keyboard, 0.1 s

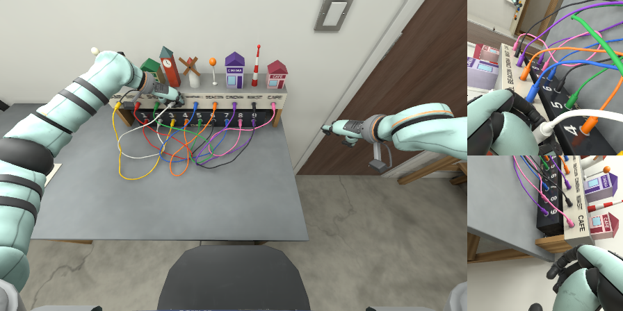R 316 375 311, 30 90 31, -72 0 70, 23, tips 13 15 90, 13 64 91, 5 37 62. L -214 386 478, -2 93 36, -100 1 -8, 0, tips 18 -34 89, 17 -41 89, 5 -38 51. Base. Head 0 46. Camera 503, 0 83 55, 100 0 0

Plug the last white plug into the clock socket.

R> x1 L> a1 s4 k2 thumb 1 1 1 index 0 -1 1 middle 0 0 2
